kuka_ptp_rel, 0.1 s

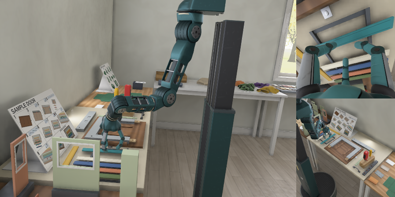R joints -39 14 81 -40 -94 -95, 421 183 849, 0 -1 -100, -65 76 0, 55, tips 0 -35 153, 31 18 153, -32 18 153. Torso joints 778. Base. Camera 240 1309 1379, 1 -97 -24, -100 -3 7

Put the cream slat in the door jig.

PTP_REL {A1 -1.37, A2 1.38, A3 -2.43, A4 0.68, A5 2.90, A6 -2.15}
GRIP(48.1)
SET_middle({middle_x 1.5, middle_y -1.4, middle_z 0.0})
